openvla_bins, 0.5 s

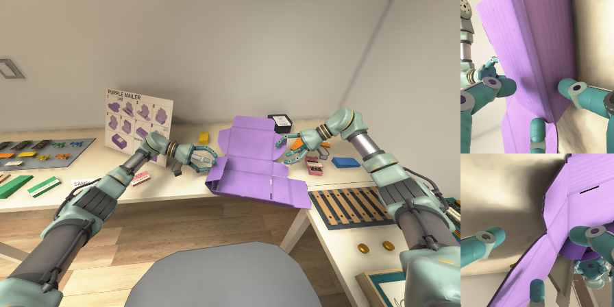R 237 0 664, -69 48 54, -65 -9 -76, 75, tips 0 -46 146, 40 23 147, -39 22 147. L -74 36 641, 94 31 17, -35 84 42, 50, tips 0 33 146, 29 -16 147, -28 -15 146. Base. Head -7 40. Camera 514, 0 -76 -65

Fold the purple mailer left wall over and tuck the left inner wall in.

129 128 129 128 128 128 133 128 128 128 128 128 128 128 128 128 110 116 117 154 127 163 138 128 134 128 134 125 128 129 109 130 128 128 128 128 128
